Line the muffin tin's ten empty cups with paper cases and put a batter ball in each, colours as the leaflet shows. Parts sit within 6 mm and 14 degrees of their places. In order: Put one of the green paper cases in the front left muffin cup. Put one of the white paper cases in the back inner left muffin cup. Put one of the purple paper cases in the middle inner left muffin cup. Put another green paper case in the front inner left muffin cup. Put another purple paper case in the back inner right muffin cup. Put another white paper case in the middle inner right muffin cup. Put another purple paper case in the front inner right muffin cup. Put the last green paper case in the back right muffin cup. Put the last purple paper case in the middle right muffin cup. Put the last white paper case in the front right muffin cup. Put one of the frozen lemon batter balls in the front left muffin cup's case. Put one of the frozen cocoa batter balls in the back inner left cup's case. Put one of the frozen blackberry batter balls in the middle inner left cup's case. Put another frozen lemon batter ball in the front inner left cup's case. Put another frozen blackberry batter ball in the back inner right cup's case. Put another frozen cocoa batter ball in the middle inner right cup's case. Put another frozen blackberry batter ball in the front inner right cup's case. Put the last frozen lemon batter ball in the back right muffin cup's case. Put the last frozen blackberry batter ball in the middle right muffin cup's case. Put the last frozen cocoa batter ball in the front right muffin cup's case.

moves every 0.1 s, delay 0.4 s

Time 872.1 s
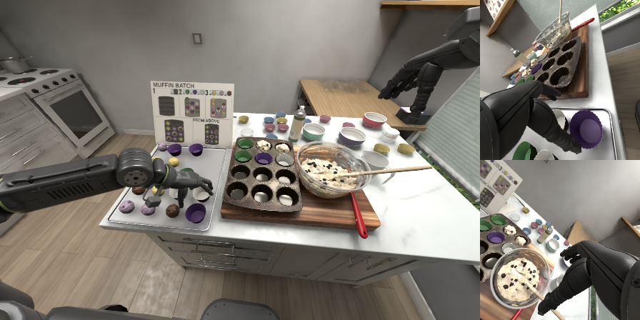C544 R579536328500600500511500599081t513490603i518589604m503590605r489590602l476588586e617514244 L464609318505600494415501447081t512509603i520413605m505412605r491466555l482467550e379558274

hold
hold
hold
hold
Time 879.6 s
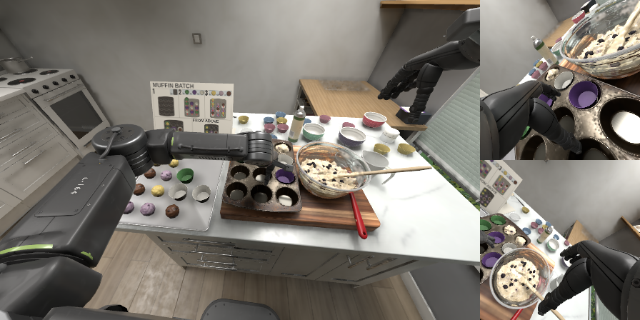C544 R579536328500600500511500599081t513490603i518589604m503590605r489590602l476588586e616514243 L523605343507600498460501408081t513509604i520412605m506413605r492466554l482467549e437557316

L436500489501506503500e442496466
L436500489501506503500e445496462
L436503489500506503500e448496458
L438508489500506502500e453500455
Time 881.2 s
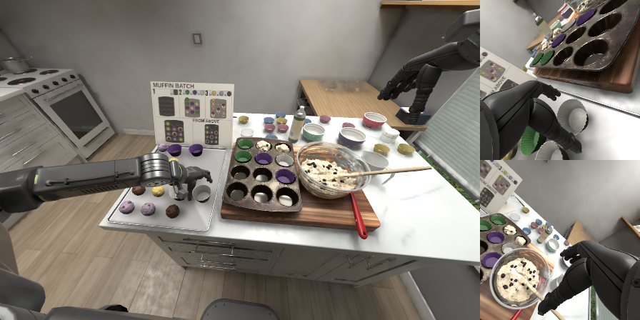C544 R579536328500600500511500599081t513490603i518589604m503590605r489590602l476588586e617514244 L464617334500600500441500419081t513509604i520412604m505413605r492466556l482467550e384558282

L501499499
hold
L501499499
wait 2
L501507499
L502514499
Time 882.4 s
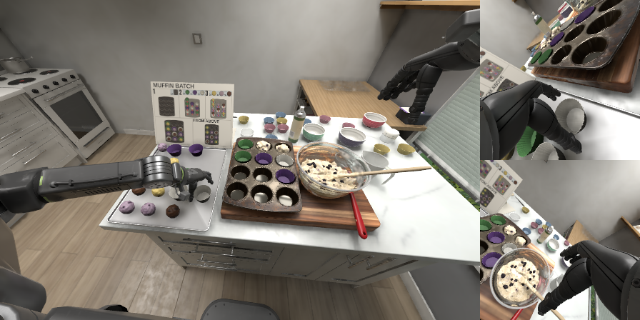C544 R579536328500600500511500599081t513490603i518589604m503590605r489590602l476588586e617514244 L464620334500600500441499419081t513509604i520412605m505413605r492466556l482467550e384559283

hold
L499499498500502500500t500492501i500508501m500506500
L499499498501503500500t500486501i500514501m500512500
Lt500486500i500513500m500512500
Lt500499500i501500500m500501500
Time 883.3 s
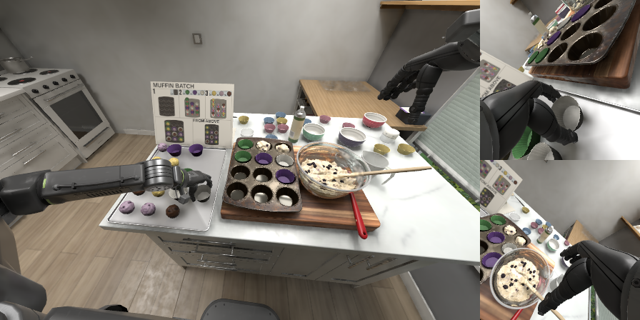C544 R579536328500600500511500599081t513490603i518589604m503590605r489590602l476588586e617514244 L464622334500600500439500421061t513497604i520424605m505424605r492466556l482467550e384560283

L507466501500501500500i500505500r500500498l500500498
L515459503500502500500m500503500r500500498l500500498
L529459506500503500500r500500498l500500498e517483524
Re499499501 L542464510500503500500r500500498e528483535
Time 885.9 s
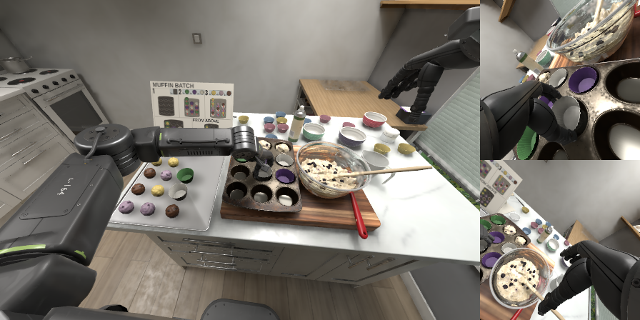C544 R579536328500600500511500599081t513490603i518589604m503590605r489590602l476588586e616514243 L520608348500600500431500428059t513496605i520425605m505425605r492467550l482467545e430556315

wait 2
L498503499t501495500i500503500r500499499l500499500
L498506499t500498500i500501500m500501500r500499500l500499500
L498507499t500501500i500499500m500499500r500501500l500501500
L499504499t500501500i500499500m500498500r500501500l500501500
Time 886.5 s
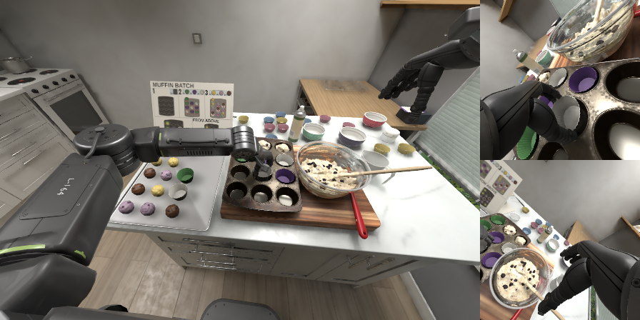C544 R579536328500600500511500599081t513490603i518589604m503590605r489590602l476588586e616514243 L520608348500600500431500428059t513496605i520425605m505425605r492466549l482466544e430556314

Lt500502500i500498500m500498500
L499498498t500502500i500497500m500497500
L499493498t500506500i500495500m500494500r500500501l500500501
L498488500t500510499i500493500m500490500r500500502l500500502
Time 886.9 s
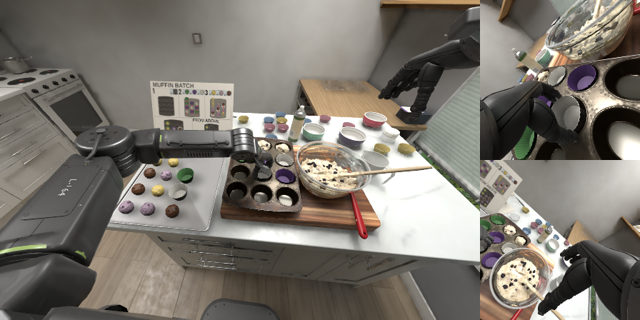C544 R579536328500600500511500599081t513490603i518589604m503590605r489590602l476588586e616514243 L519610348500600500431500428061t513497604i520424605m505424605r492466549l482466544e430557314

L491486504r499499504e494489499
L481486511i500496500r499500504
L468489519i500497500r500501503l500500501
L456493527r500501502l500500501
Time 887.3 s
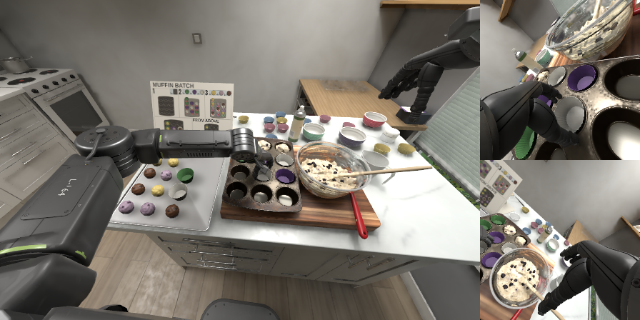C544 R579536328500600500511500599081t513490603i518589604m503590605r489590602l476588586e616514243 L519609348500600500431500428071t513502604i520419605m505419605r492466549l482466545e429557314

L447496532r500500502l500500501
L442498535l500500501
L440498537l500500501
L440499538l500500501e475500488
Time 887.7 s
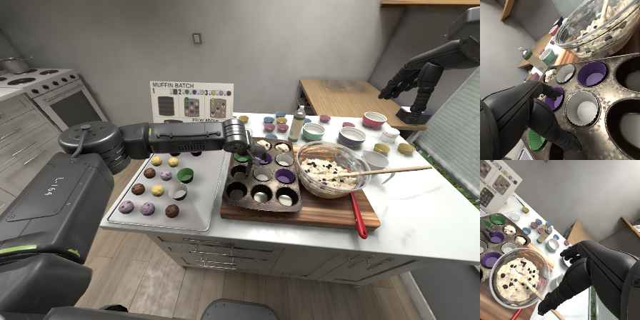C544 R579536328500600500511500599081t513490603i518589604m503590605r489590602l476588586e616514243 L512605353500600500431500428081t513508603i520412605m505412605r492467553l482466546e425554313

L440499538l501500501
L440499537l501500501
L440499537l501501502
L440500537500499501500l500500501
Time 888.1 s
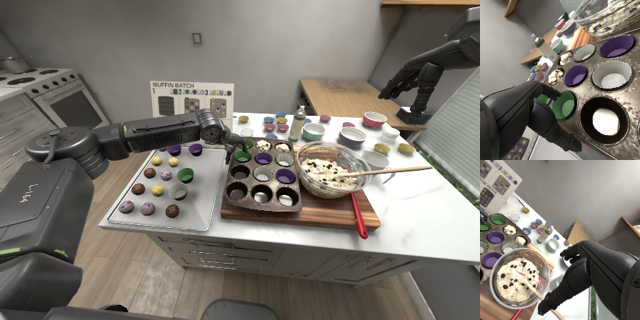C544 R579536328500600500511500599081t513490603i518589604m503590605r489590602l476588586e617514243 L493604365500600500431500428081t513509603i520413605m505412605r492466555l481467548e414554309

L440502537l500500501
L441505536e506507503
L447513533e512510505
L455519528e517512508
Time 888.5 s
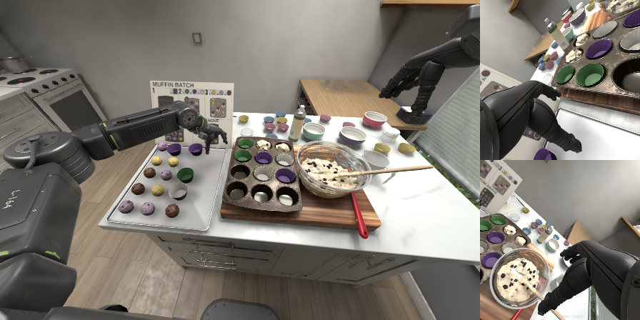C544 R579535328500600500511500599081t513490603i518589604m503590605r489590602l476588586e617513243 L473604379501600500431500428081t513509603i520413605m505412605r492466555l482467549e408555306

L468525519e517515507
L480527511e515515506
L491521504
L497514500
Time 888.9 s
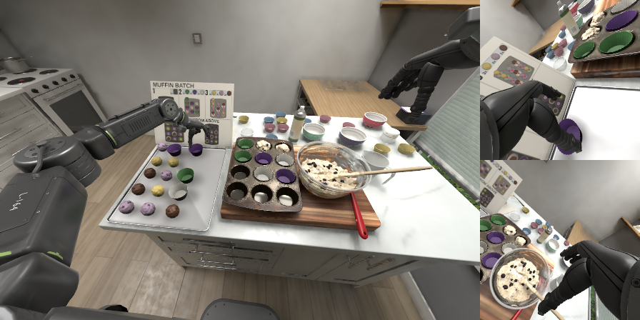C544 R579536328500600500511500599081t513490603i518589604m503590605r489590602l476588586e617514243 L454607391500600499431500428081t513509603i520413605m505412605r492466555l482467550e409558306

L500506499
hold
hold
hold
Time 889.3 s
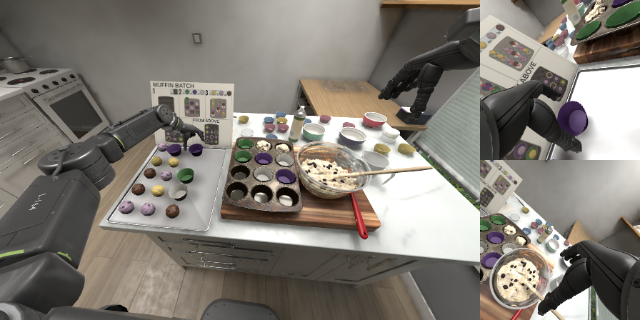C545 R579536328500600500511500599081t513490603i518589604m503590605r489590602l476588586e617514243 L447616395500600499431500428081t513509603i520413605m505412605r492466555l482467550e414563308

hold
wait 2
L501499498
hold
hold
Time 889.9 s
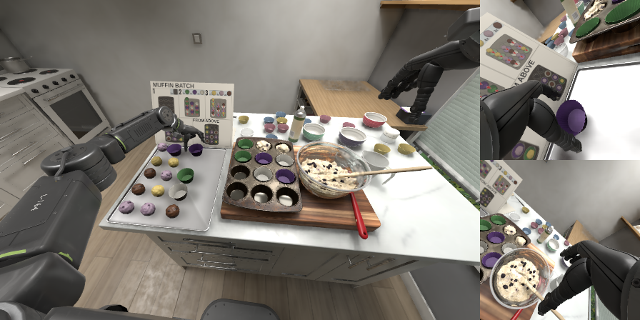C545 R579536328500600500511500599081t513490603i518589604m503590605r489590602l476588586e617514243 L447617396500600500431500427081t513509603i520413605m505412605r492466555l482467550e414564308

hold
L499506499
L499513499
L499514499
L500510499
hold
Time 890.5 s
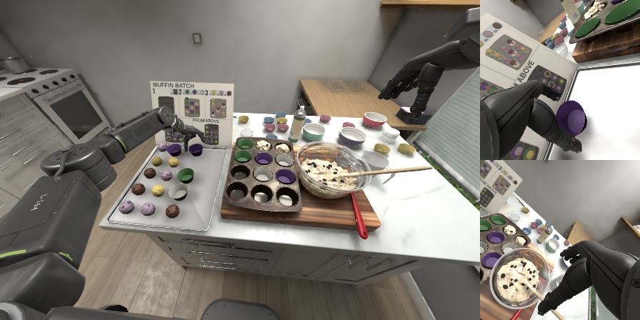C544 R579536328500600500511500599081t513490603i518589604m503590605r489590602l476588586e617514243 L447617395500600500431500427081t513509603i520413605m505412605r492466555l482467550e414564308

hold
hold
hold
L500499498500502500500t499490501i500505500m500505500
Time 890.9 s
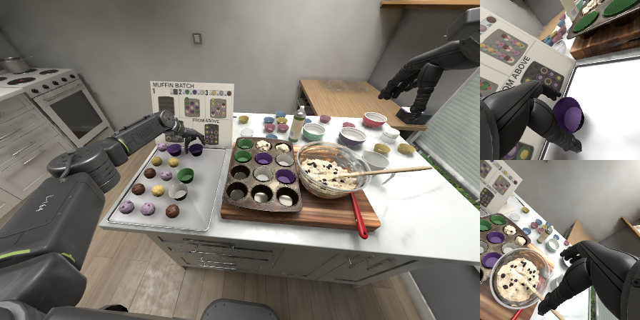C545 R579536328500600500511500599081t513490603i518589604m503590605r489590602l476588586e617514243 L447621396500600500431500427081t513509603i520413605m505412605r492466555l482467550e415566308

L500499498500503500500t499485501i500510500m500511500
Li500509500m500512500
Lt500495500i500506499m500511500
L499496499i500495499m500505500
L499492499t500493500i500498500m500500499
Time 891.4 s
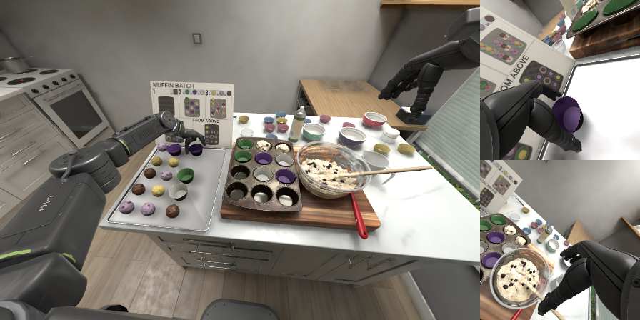C544 R579536328500600500511500599081t513490603i518589604m503590605r489590602l476588586e617514243 L447622396500600500431500428080t513507604i520415606m505413605r492466555l482467550e416566308

L500484498t500487500i500501500m500501500r500500498l500500498
L501476497t500488500m500502500
L505466493t500493500i500503500m500506500r500500497
L512459488l501500498
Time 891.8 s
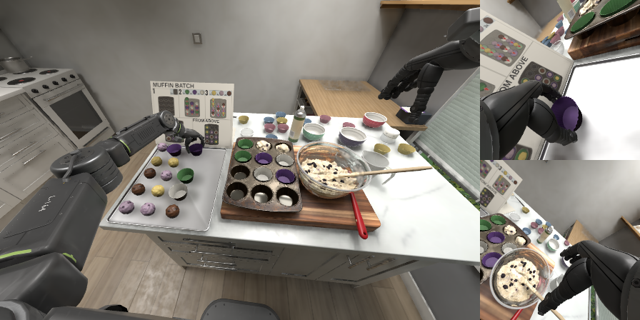C545 R579536328500600500511500599081t513490603i518589604m503590605r489590602l476588586e617514243 L447621396500600500429500429061t513497604i520423606m505425606r492466555l482467550e416566308

L522459479r500500498e482477493
L533463471r500500498l501500498e482477492
L541474463500499499500
L546485459t500493500r500499498l500500498
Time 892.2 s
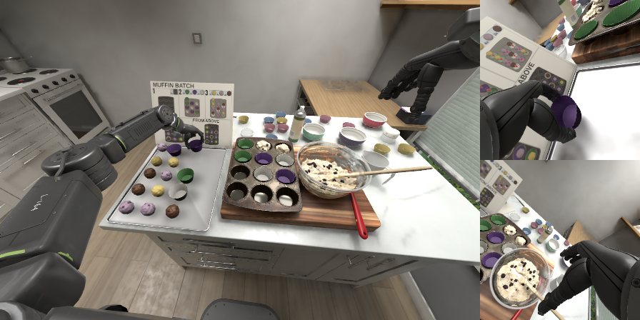C545 R579536328500600500511500599081t513490603i518589604m503590605r489590602l476588586e617514243 L447614395500600500429500429058t512492605i520422605m505422605r492466553l482467548e414563308

L548493457
L549497457
L549499456
L550500457r500499499l500499499e506494504
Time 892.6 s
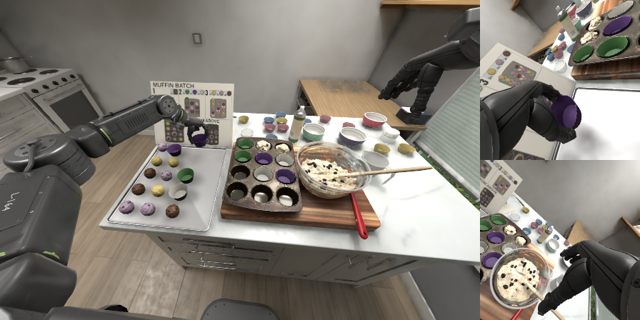C544 R579536328500600500511500599081t513490603i518589604m503590605r489590602l476588586e617514243 L457602387499600501430500429058t512493605i520422605m505423605r492467551l483467546e407556305

L549501457e511492507
L549503457e514496509
L545506460500499500500e516501510
L540510464e517504510
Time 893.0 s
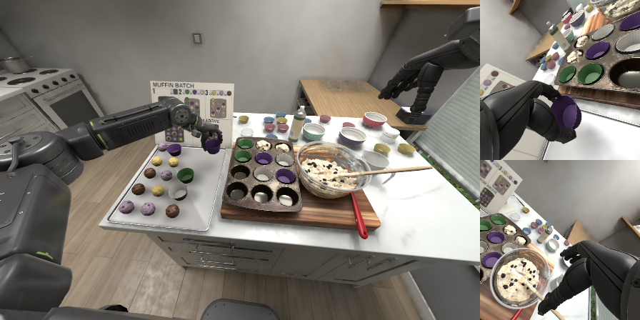C544 R579536328500600500511500599081t513490603i518589604m503590605r489590602l476588586e617514243 L474600373500600501430500428058t512493605i520422605m505423605r492466549l482467544e404553303

L529515473e515505509
L519518481
L510516489
L504511495
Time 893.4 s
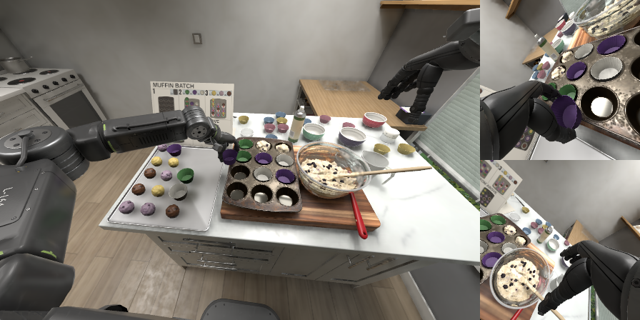C544 R579536328500600500511500599081t513490603i518589604m503590605r489590602l476588586e617514243 L490601359500600501431500428058t512493605i520422605m505423605r492465549l482466544e408552306

L501506498
hold
hold
hold
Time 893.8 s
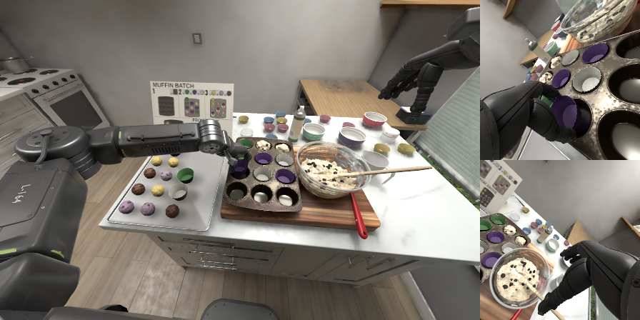C544 R579536328500600500511500599081t513490603i518589604m503590605r489590602l476588586e616514243 L499607351499600501431500428058t512493605i520422605m505423605r492465549l482466544e412554308

hold
hold
L498500499
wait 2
L499499499
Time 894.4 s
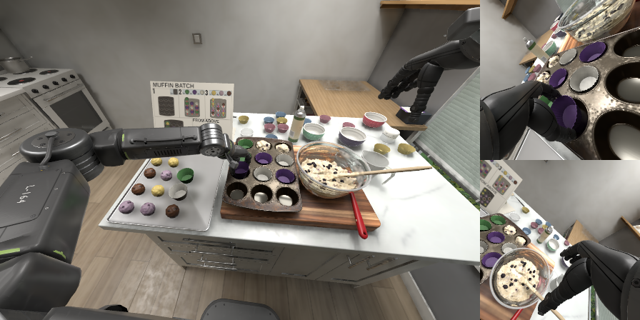C544 R579536328500600500511500599081t513490603i518589604m503590605r489590602l476588586e617514243 L499608351500600500431500428058t512493605i520422605m505423605r492465549l482466544e412555308

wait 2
L499503498t500497500i500501500m500503500
L499506497t500501500i500501500m500501500
L500507496i500499500m500499500
Lt500501500i500498500m500498500
Lt500501500i500497500m500497500
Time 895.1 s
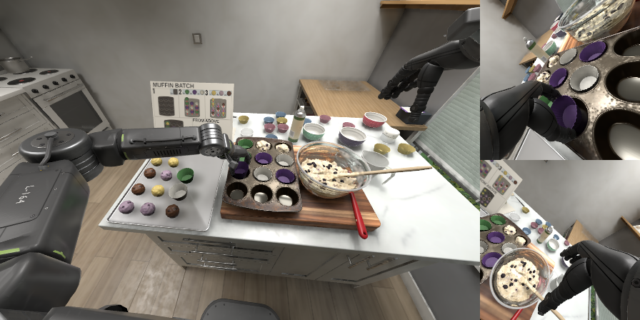C544 R579536328500600500511500599081t513490603i518589604m503590605r489590602l476588586e617514243 L499608351500600500431500428058t512493605i520422605m505423605r492465549l482466544e412555308

L499499499t500503500i500496500m500497500
L499494499t500511500i500494500m500492500r500500502l500501502
L497488499t500513499i500494499m500491500l501502502
L491486500i500495499m500495500r500502503l500501504
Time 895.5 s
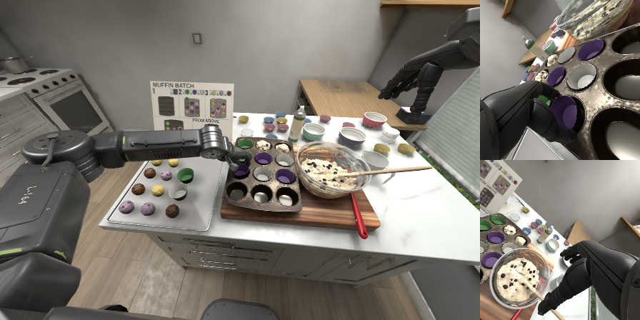C544 R579536328500600500511500599081t513490603i518589604m503590605r489590602l476588586e617514243 L499610351500600500431500428061t512495605i520421605m505421605r492465549l482466544e412556308

L481486501i500498500r500502503
L467489503r500501503l500500502
L454492503l500500501
L445496504r500500502l500500501
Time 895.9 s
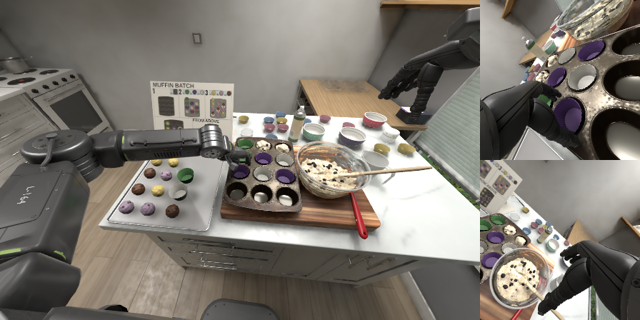C544 R579536328500600500511500599081t513490603i518589604m503590605r489590602l476588586e617514243 L499609351500600501431500428078t512505605i520415605m505413605r492465550l482467545e412555308

L439498505l500500501e462497471
L437499505499500500500l501500501
L437500505r500499501l501500501
L438503505
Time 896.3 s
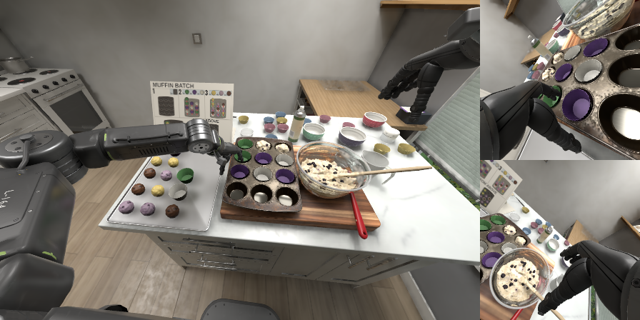C544 R579536328500600500511500599081t513490603i518589604m503590605r489590602l476588586e616514243 L489605351500600501431500428081t512509604i520412605m506412605r492467553l482467548e404553304

L439506505l500500501
L444513504
L453520503
L468525502
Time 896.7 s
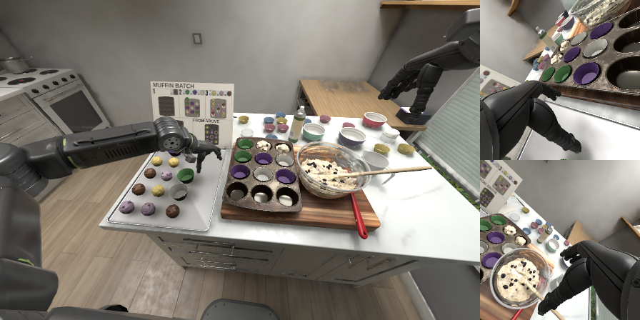C544 R579536328500600500511500599081t513490603i518589604m503590605r489590602l476588586e617514243 L469605354500600500431500428081t512509604i520413605m505412605r492467555l482467549e392553293

L481525501
L491519500
L497512499
L499506499
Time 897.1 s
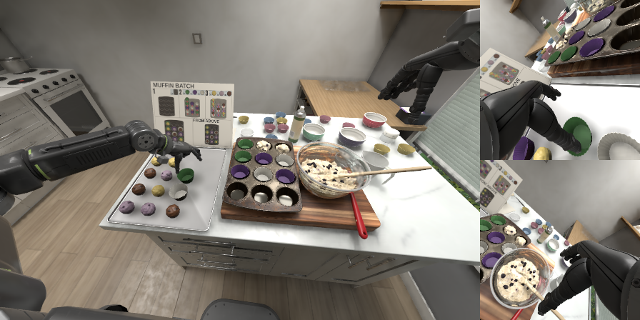C544 R579536328500600500511500599081t513490603i518589604m503590605r489590602l476588586e617514244 L449609355500600500431500428081t512509604i520413605m506412605r492466556l482467550e384555283

hold
hold
hold
L501499499
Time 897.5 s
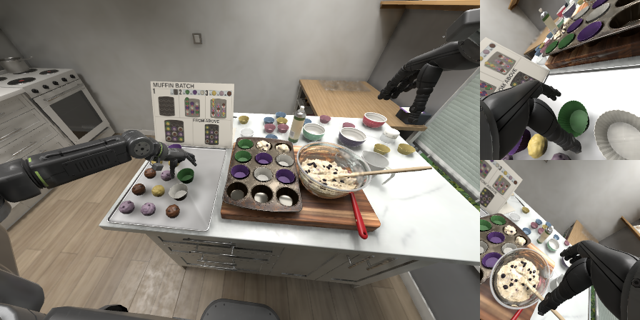C544 R579536328500600500511500599081t513490603i518589604m503590605r489590602l476588586e617514244 L444616356500600500431500428081t512509604i520413605m506412605r492466556l482467550e383558282

hold
L501503498
L500510497e502500503
L500513497
L500511498
L500507499
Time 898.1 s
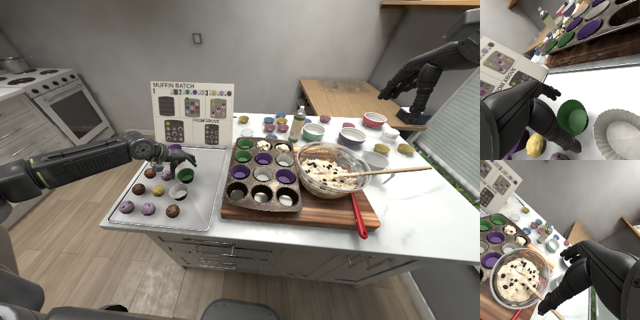C544 R579536328500600500511500599081t513490603i518589604m503590605r489590602l476588586e617514244 L444617356500600500431500428081t512509604i520413605m506412605r492466556l482467550e383558282

hold
hold
hold
hold
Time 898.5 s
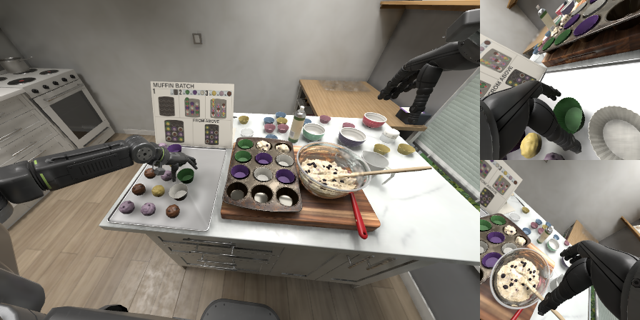C544 R579536328500600500511500599081t513490603i518589604m503590605r489590602l476588586e617514244 L444621355500600500431500428081t512509604i520413605m506412605r492466556l482467550e384558282

hold
hold
L501499499
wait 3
L499500499500498500500t500494501i500503501m500502500
L499500499500497500500t500488501i500508500m500508500
Lt500486501i500511500m500512500
Lt500490500i500510499m500512500
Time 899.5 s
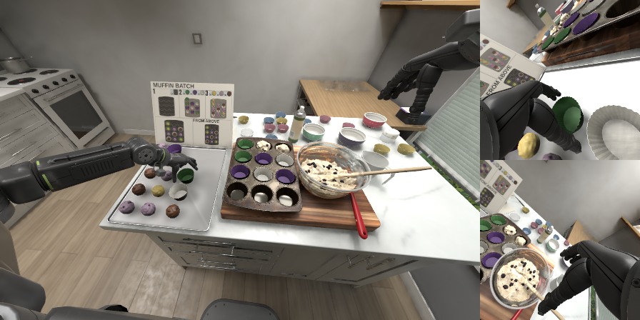C544 R579536328500600500511500599081t513490603i518589604m503590605r489590602l476588586e617514244 L444622356500600500431500428081t512509604i520413605m506412605r492466556l482467550e384558283

L500497498t500497500i500503500m500505500
L500492498m500500499
L500483499t500493500i499502501m500501500r500500499l500500499
L501474499t501490500i499504500m500503500r500500497l500500498
